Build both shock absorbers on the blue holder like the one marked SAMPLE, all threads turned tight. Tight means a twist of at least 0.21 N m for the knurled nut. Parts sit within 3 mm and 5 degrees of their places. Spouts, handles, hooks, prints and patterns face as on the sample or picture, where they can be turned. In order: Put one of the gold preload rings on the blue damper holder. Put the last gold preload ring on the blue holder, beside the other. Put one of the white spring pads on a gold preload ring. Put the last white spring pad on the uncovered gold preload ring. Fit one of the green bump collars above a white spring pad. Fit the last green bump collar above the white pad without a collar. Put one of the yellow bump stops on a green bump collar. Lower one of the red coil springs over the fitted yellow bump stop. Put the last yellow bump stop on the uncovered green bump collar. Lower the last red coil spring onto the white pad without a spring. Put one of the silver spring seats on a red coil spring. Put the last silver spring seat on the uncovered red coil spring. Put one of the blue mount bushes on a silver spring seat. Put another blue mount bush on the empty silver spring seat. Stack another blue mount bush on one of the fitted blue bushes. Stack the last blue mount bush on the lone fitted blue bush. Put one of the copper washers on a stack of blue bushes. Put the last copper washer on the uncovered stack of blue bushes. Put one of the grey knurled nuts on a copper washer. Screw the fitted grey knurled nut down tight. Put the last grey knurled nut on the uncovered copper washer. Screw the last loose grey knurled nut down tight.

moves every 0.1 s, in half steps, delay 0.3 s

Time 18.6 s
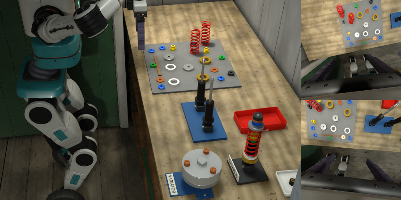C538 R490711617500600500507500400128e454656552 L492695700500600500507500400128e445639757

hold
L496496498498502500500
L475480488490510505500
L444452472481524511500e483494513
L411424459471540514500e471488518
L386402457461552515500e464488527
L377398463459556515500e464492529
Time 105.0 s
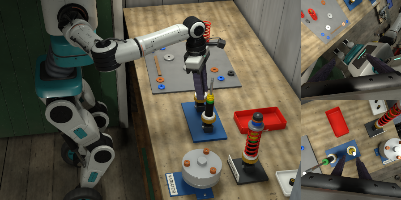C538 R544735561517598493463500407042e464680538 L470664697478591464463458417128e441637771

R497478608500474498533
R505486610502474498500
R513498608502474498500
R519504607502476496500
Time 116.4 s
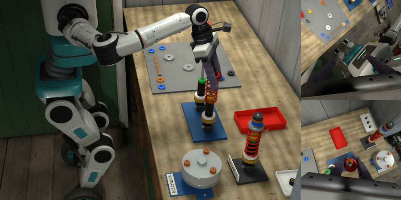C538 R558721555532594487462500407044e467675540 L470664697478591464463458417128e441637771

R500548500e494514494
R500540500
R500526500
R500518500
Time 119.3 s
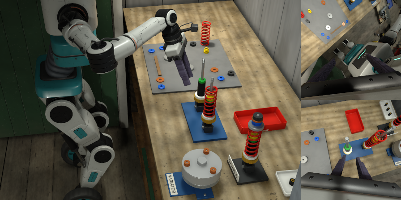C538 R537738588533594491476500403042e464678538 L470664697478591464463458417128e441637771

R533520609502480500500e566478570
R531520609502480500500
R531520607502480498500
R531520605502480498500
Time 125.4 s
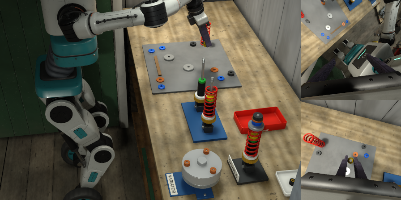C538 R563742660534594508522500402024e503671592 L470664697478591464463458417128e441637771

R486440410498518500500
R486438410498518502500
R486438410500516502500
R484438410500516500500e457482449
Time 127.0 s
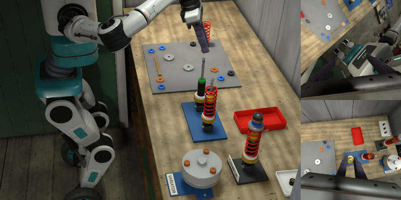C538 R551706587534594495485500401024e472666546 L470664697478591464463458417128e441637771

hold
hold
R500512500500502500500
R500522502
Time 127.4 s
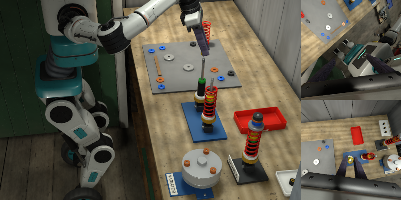C538 R551708587534594495485500401024e472667545 L470664697478591464463458417128e441637771

R500524500
R500524500e496502496
R498532500
R498544500
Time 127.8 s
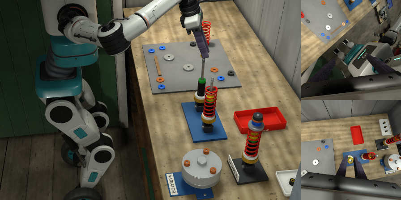C538 R551711587534594495484500401024e472668545 L470664697478591464463458417128e441637771

R500562498500500502500
R500578498
R500578500
R500572498
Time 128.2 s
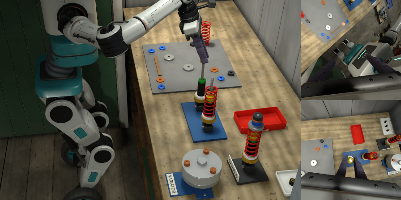C538 R550717587535594494484500401024e471670544 L470664697478591464463458417128e441637771

R500560498
R500548498
R500536500
R500528500
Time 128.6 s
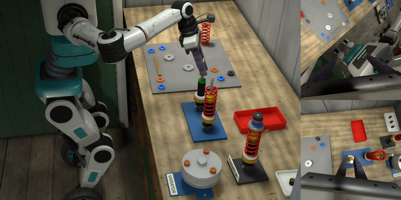C538 R550731587534594495484500401024e470674542 L470664697478591464463458417128e441637771

hold
hold
hold
R500510498
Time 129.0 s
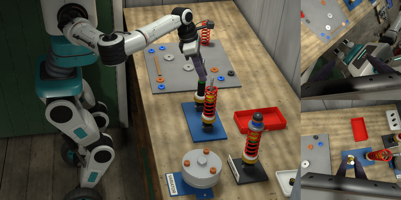C538 R551736587535594494484500401024e470676542 L470664697478591464463458417128e441637771

R500504498500500502518
hold
hold
hold
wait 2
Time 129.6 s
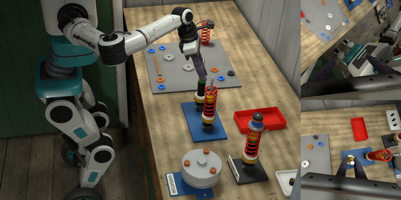C538 R551736587534594494484500401024e470676542 L470664697478591464463458417128e441637771

R500498502
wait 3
R488492502
R474482503
R456470509e476494487
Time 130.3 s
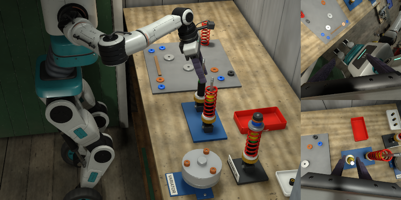C538 R551737587534594494484500401042e471676542 L470664697478591464463458417128e441637771

R442460517502498500540
R451464537500494500540
R473476557500490500540
R500490584500486498540
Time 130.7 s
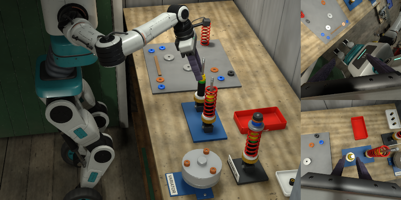C538 R545733588534594494484500401042e468676540 L470664697478591464463458417128e441637771

R520502601502482498540
R529508609502480496534e561464555
R531508609502480496500e559466561
R531506609502478496500e558476565
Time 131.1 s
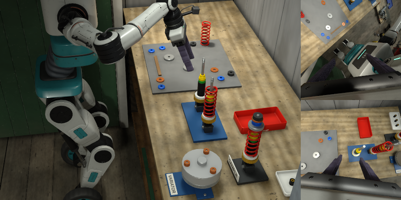C538 R539727600536593497491500400081e470673542 L470664697478591464463458417128e441637771

R531508611502478494500e556486567
R531508611502480494500e552486571
R531508609502480494500e548490575
R531506611502478494500
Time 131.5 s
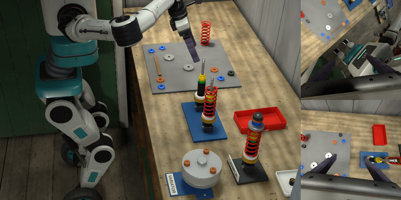C538 R545729623538593503506501400115e483666556 L470664697478591464463458417128e441637771

R531506609502478494500
R531506609502480496500
R531506609502480494500
R529506609502480494500
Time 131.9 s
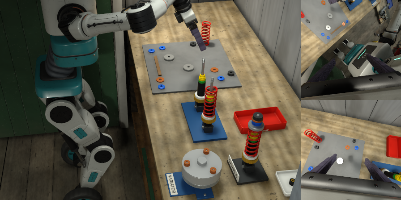C538 R552730648540591510521501402115e494664573 L470664697478591464463459417128e441637771

R529506609504480494500
R531506609504480494500e518516588
R531508609502478494500e512516592
R531506609502478494500
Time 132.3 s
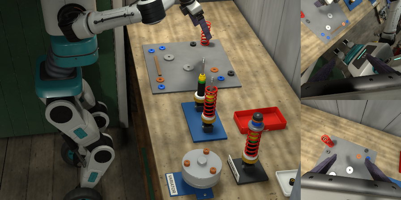C538 R558732671541590517536501407115e502666591 L470664697478591464463459417128e441637771

R531506607502480494500
R530506599502482494500
R524508585502484494500
R519518560502488494500
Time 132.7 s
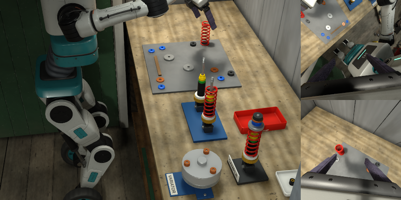C538 R565734695540588525550501414115e504670612 L470664697478591464463459417128e441637771

R515530536500494496500
R510530516500498498500
R504522504
hold
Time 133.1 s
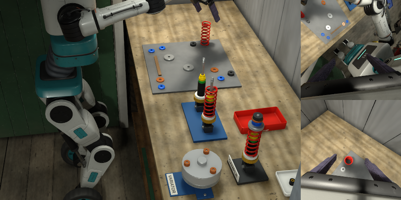C538 R569736714539587530560501420115e502677630 L470664697478591464463458417128e441637771

hold
hold
R500500500
hold
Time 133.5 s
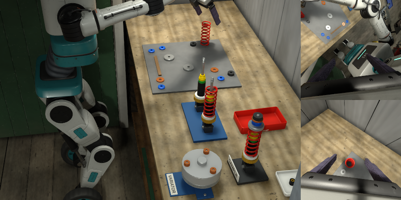C538 R570741716539587530561500421115e502680633 L470664697478591464463458417128e441637771

hold
R502512500
R502526500
R500540502
R500548502500498500500
R500546502
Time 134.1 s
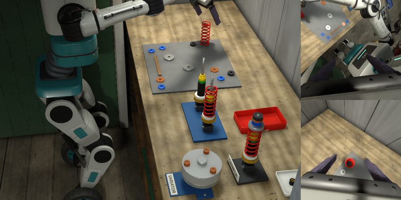C538 R571742716540587531561500421115e502681633 L470664697478591464463458417128e441637771

R500542500
R500530500
R500520500
R500508500
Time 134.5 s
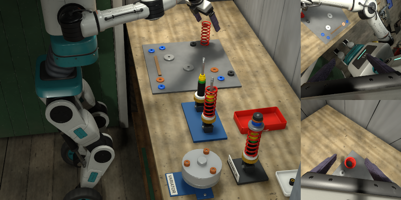C538 R571751716539587531562500421115e502686634 L470664697478591464463458417128e441637771

hold
R500500500
R500500500
R500500500500500500460
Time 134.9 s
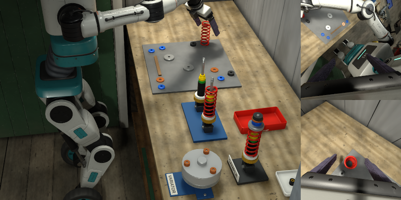C538 R571756716539587531562500421115e502688634 L470664697478591464463458417128e441637771

R500500500500500500460
R500500500500500500460
hold
R500500500500500500460
R500500500500500500460
R500500500500500500460
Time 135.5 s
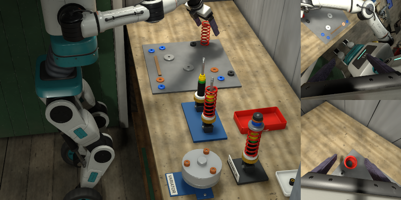C538 R571756716539587531562500421101e502688634 L470664697478591464463458417128e441637771

R500500500500500500460
R500500500500500500490
R500500500500500500490
R500500500500500500490
